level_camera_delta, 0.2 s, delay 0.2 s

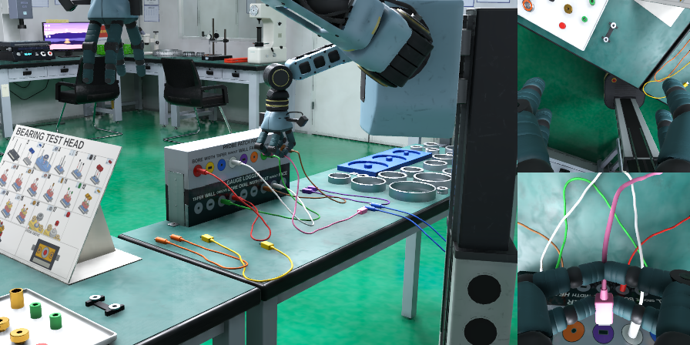R 48 380 1698, 0 100 0, -56 -1 -83, 0, tips 19 -4 107, 19 5 107, -19 13 107, -19 -13 107. L -237 96 1094, 0 100 0, 20 0 98, 112, tips 19 66 131, 19 -66 131, -19 -66 131, -19 66 131. Base. Camera 538, 0 24 97, 100 0 0

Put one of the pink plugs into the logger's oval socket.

R474598509501511501500t500514486i500480477m500479481r500521481 L500500500 B500500500
